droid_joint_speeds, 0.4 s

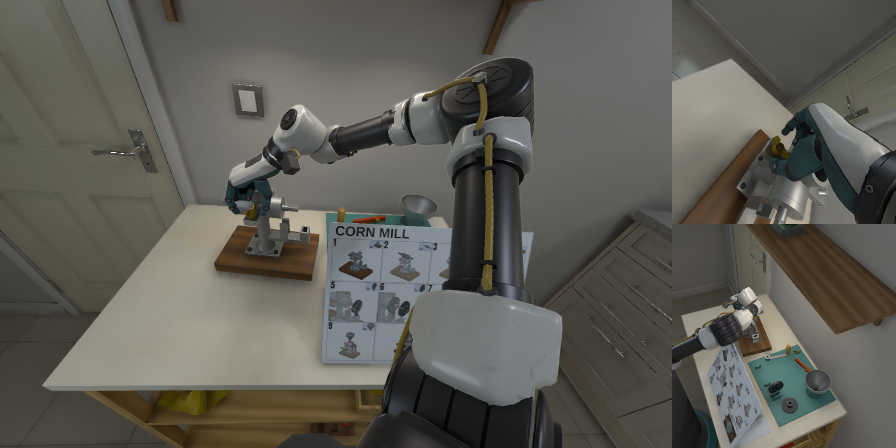R joints -19 125 94 -11 37 105, 522 -324 212, 9 4 -100, 69 72 9, 27, tips 15 17 124, 15 76 125, 6 43 72, -10 41 63, -22 39 56. Torso joints 260. Base. Head -52 34. Camera 100 -74 549, 45 -65 -62, -78 -62 8

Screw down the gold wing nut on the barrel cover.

[0.06, -0.02, 0.01, -0.07, 0.04, 0.07, 0.73, 0.000, 0.000, 0.000, 0.000, 0.000, 0.000, 0.000, 0.001, 0.003, 0.000, 0.000, 0.006, 0.002, -0.001, 0.007, 0.000, 0.000, 0.000, 0.000, 0.00, 0.00]
